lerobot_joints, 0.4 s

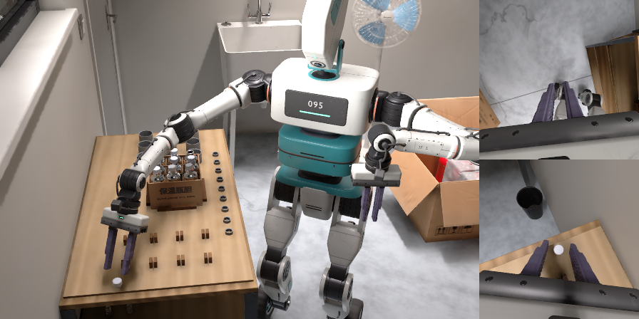R joints 69 37 -64 45 67 -57 5, 722 -407 81, 50 0 -87, 0 -100 0, 48. L joints 90 60 -79 125 96 -99 86, 363 239 206, 0 0 -100, 36 -93 0, 20. Torso joints 348. Base. Camera 1655 373 1145, -79 -33 -51, -39 92 0
{"right_j1.pos": 69.2, "right_j2.pos": 37.1, "right_j3.pos": -64.5, "right_j4.pos": 45.1, "right_j5.pos": 66.9, "right_j6.pos": -57.5, "right_j7.pos": 5.4, "right_grip.pos": 37, "left_j1.pos": 90.2, "left_j2.pos": 60.0, "left_j3.pos": -79.3, "left_j4.pos": 125.0, "left_j5.pos": 96.5, "left_j6.pos": -98.8, "left_j7.pos": 86.3, "left_grip.pos": 15, "t1.pos": 347.6, "forward.pos": 0.0, "left.pos": 0.0, "turn_left.pos": 0.0}

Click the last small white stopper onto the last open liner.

{"right_j1.pos": 67.4, "right_j2.pos": 36.1, "right_j3.pos": -64.1, "right_j4.pos": 43.0, "right_j5.pos": 66.8, "right_j6.pos": -55.1, "right_j7.pos": 4.1, "right_grip.pos": 37, "left_j1.pos": 90.2, "left_j2.pos": 60.1, "left_j3.pos": -79.3, "left_j4.pos": 125.0, "left_j5.pos": 96.5, "left_j6.pos": -98.8, "left_j7.pos": 86.4, "left_grip.pos": 15, "t1.pos": 347.6, "forward.pos": 0.0, "left.pos": 0.0, "turn_left.pos": 0.0}
